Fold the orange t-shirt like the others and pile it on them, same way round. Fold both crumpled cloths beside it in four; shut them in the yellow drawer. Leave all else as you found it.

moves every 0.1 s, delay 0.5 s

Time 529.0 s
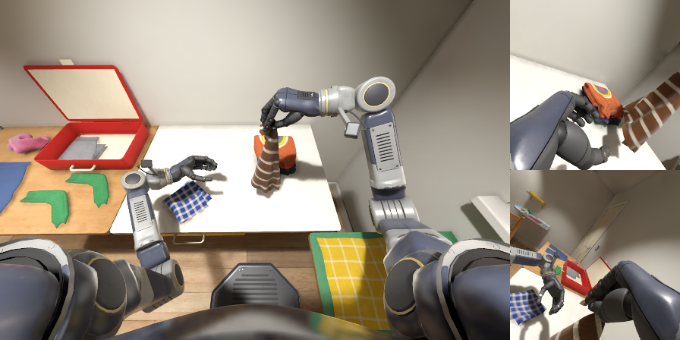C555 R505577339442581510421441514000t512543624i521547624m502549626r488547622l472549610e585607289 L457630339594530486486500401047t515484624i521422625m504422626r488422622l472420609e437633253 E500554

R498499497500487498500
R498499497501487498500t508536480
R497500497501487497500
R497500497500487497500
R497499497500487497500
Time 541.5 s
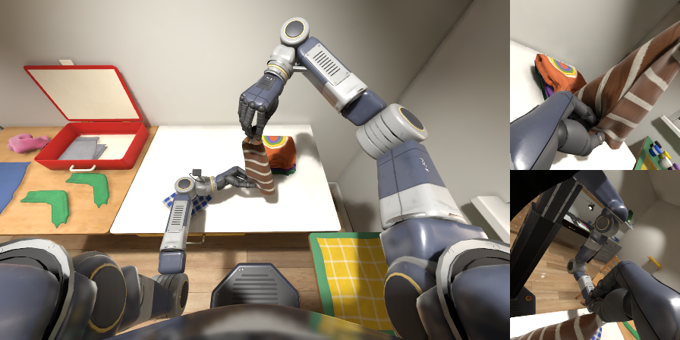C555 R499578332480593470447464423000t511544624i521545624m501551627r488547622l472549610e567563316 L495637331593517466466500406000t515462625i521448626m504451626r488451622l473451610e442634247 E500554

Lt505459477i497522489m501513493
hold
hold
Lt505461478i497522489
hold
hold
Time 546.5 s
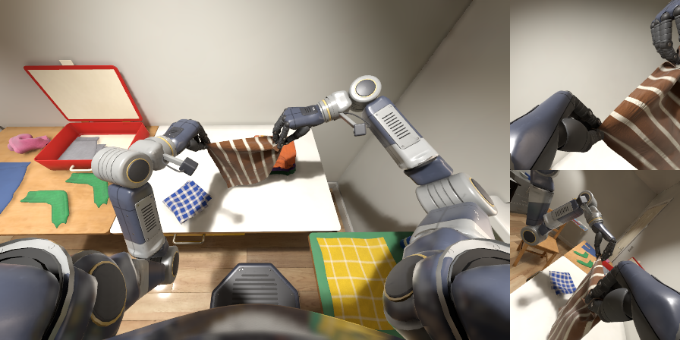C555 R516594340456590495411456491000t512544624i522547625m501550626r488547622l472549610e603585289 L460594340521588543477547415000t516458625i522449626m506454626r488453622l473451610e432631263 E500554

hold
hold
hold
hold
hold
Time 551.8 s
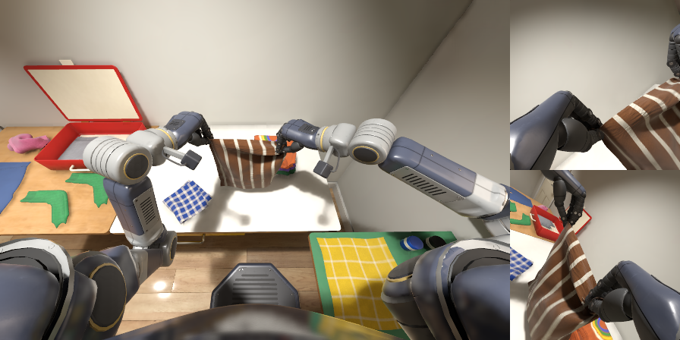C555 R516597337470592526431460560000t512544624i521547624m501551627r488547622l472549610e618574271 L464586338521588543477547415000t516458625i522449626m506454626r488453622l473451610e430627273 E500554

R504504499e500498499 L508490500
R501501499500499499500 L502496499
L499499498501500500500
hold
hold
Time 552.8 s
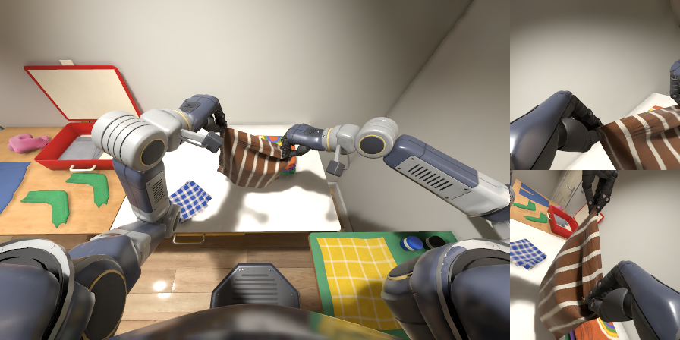C555 R521602336472594520423466554000t512544624i521546624m501551627r488547622l472549610e619573269 L475576339521588543477547415000t516458625i522449626m506454626r488453622l473451610e432616290 E500554

R504496498t504470502i499525501m502520499r501516499
R504497498i499517499m501513499r501509499l501508499
R504498498t500493500i499505499m501504500r501504499l501506499
R503499498
R503499498t499502500
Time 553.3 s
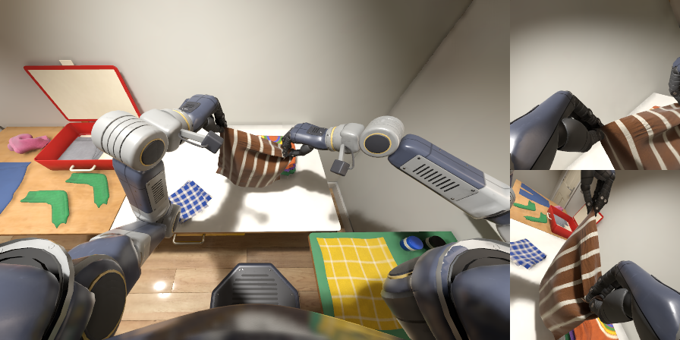C555 R523600336472594520423466554000t512542622i522555625m503559626r487562623l470563611e620572267 L475576339521588543477547415000t516458625i522449626m506454626r488453622l473451610e431616290 E500554

R504500499499500501500
R504501500494502503500t500501500
R504503501489504506500
R504506501486505508500e499505500
R505509501486505508500
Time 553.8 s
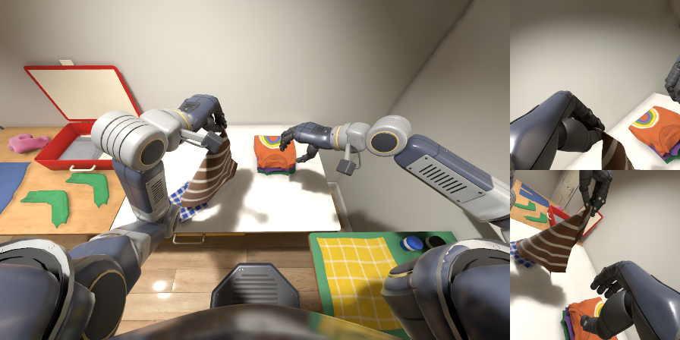C555 R525599335472594520423466554043t515517624i521576625m504575625r488575622l472577609e620573265 L474576339521588543477547415000t516458625i522449626m506454626r488453622l473451610e431616290 E500554

R505512502486505507500
R505514502486504508500
R504514502486504508500
R504515502486505507500
R503515502486505507500
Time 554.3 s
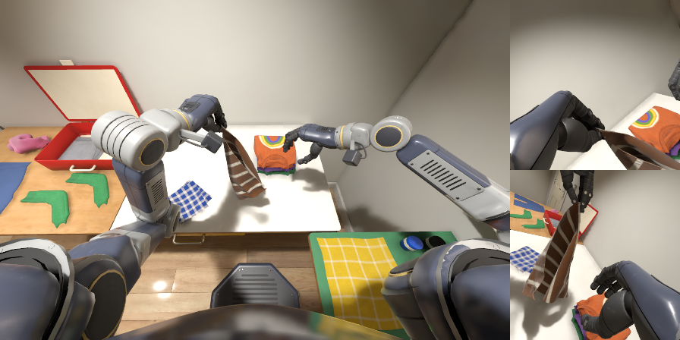C555 R528602336464593506430469564042t515518624i521575625m504575625r488575622l473578609e620575264 L475576339521588543477547415000t516458625i522449626m506454626r488453622l473451610e431616290 E500554

R502514502487505508500e496509502
R501513501489506510500
R500512501491508511500
R499511500491509511500
R498512500491509511500
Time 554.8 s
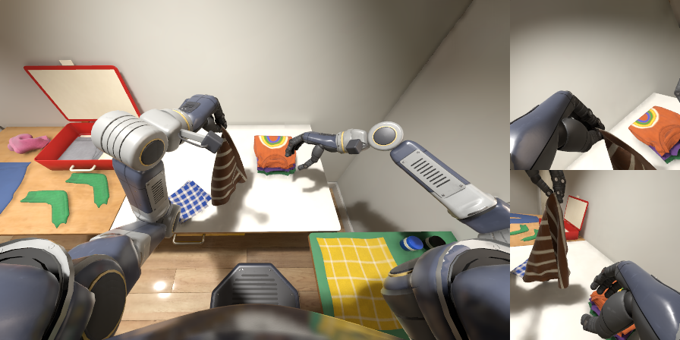C555 R530609336450585485440478577042t515518624i521575625m504575625r488575622l473578609e618582263 L475576339521588543477547415000t516458625i522449626m506454626r488453622l473451610e431616290 E500554

R496513501492509511500
R495513501492508512500
R494512501492508512500
R493512501492509511500e491517491
R492513500491509511500e490516491
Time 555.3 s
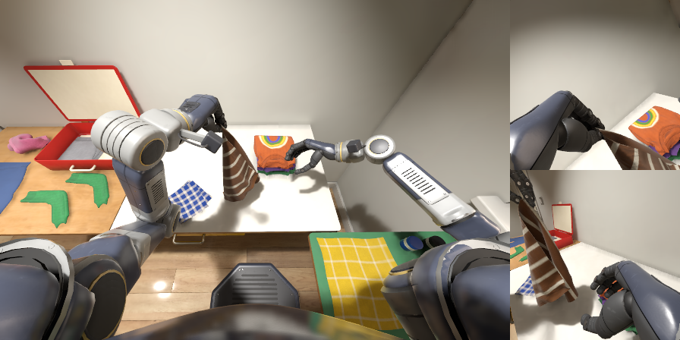C555 R529616337432569477455485588042t515518624i521575625m504575625r488575622l473578609e616591260 L475576339521588543477547415000t516458625i522449626m506454626r488453622l473451610e431616290 E500554

R491513500491509512500e488518490
R490512500492509512500
R490511500492508510500
R493507500495505506500
hold
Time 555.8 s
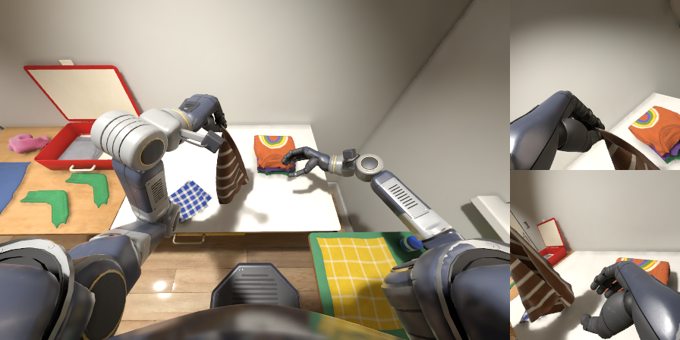C555 R526622338415549480473491596042t515518624i521575625m504575625r488575622l473578609e610602254 L474576339521588543477547415000t516458625i522449626m506454626r488453622l473451610e431616290 E500554

hold
hold
hold
hold
hold
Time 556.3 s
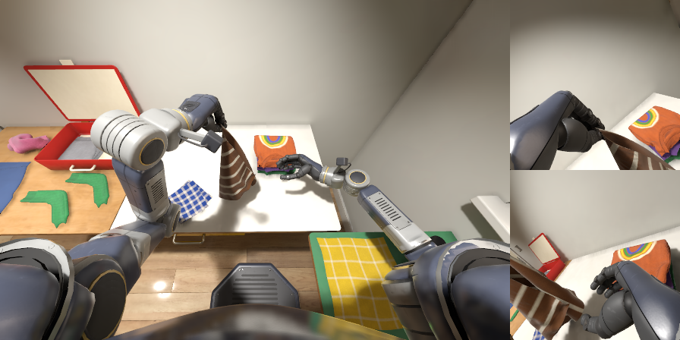C555 R521627339406531487486500599042t515518624i521575625m504575625r488575622l473578609e604610248 L475576339521588543477547415000t516458625i522449626m506454626r488453622l473451610e431616290 E500554

hold
hold
hold
hold
hold
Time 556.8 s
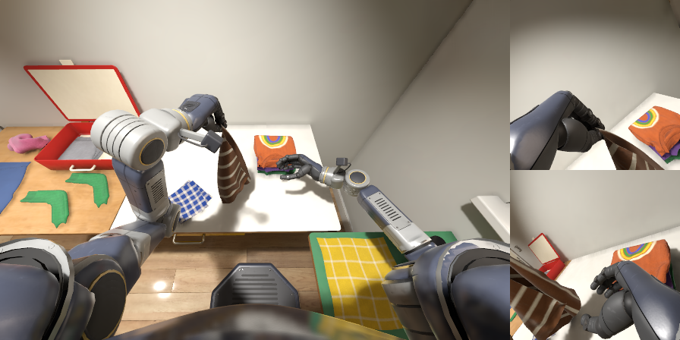C555 R521627339406531487486500599042t515518624i521575625m504575625r488575622l473578609e604610248 L475576339521588543477547415000t516458625i522449626m506454626r488453622l473451610e431616290 E500554

hold
hold
hold
hold
hold
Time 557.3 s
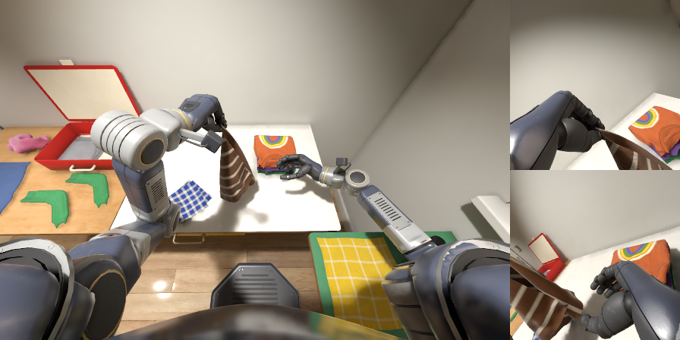C555 R521627339406531487486500599042t515518624i521575625m504575625r488575622l473578609e604610248 L475576339521588543477547415000t516458625i522449626m506454626r488453622l473451610e431616290 E500554

hold
hold
hold
hold
hold
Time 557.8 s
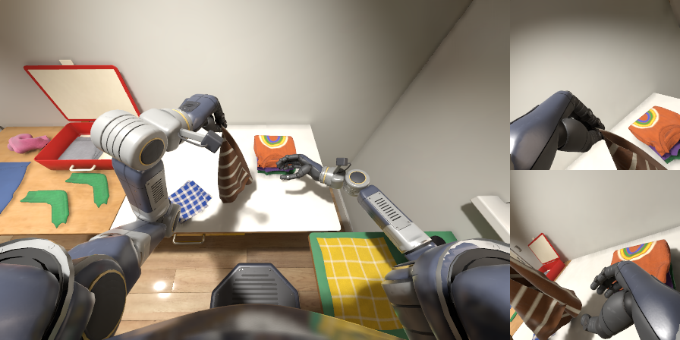C555 R522627339406531487486500599042t515518624i521575625m504575625r488575622l473578609e604610248 L475576339521588543477547415000t516458625i522449626m506454626r488453622l473451610e431616290 E500554

hold
hold
hold
hold
hold
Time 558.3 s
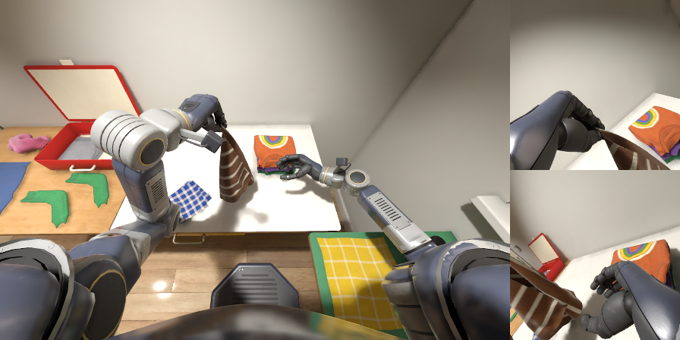C555 R522627339406531487486500599042t515518624i521575625m504575625r488575622l473578609e604610248 L475576339521588543477547415000t516458625i522449626m506454626r488453622l473451610e431616290 E500554

hold
hold
hold
hold
hold
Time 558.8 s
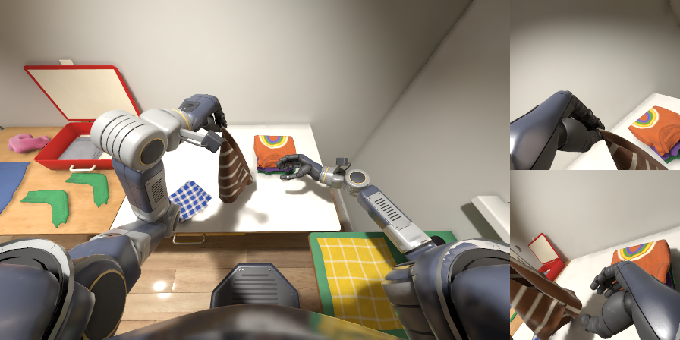C555 R522627339406531487486500599042t515518624i521575625m504575625r488575622l473578609e604610248 L475576339521588543477547415000t516458625i522449626m506454626r488453622l473451610e431616290 E500554

hold
hold
hold
hold
hold
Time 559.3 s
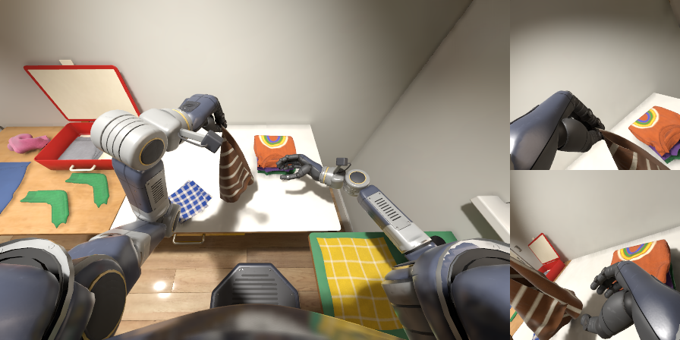C555 R522627339406531487486500599042t515518624i521575625m504575625r488575622l473578609e604610248 L475576339521588543477547415000t516458625i522449626m506454626r488453622l473451610e431616290 E500554

hold
L499499499500506500500
L499499499500511500500
L498500500500513500500
L499500500500513500500
L499499499500513500500
L500499499500513500500
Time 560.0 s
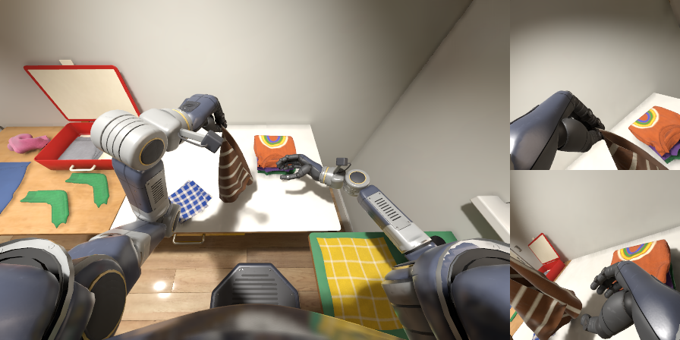C555 R521627339406531487486500599042t515518624i521575625m504575625r488575622l473578609e604610248 L475576339521588543476547415000t516458625i522449626m506454626r488453622l473451610e431616290 E500554

L499499500500513500500
L499500500500513500500
L499500499500513499500
L499499499500513499500
L500499500501513500500
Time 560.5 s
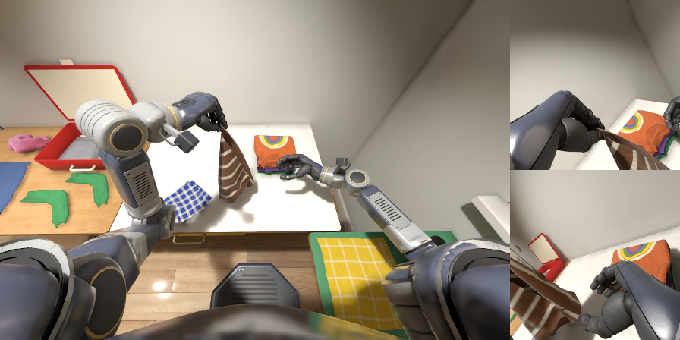C555 R522627339406531487486500599042t515518624i521575625m504575625r488575622l473578609e604610248 L475576339531588536456547423000t516458624i522449626m506453626r488453622l473451610e429617288 E500554

L500499500501513500500
L499499500500513500500
L499500500500513500500
L500500500500513500500
L500499499500513500500
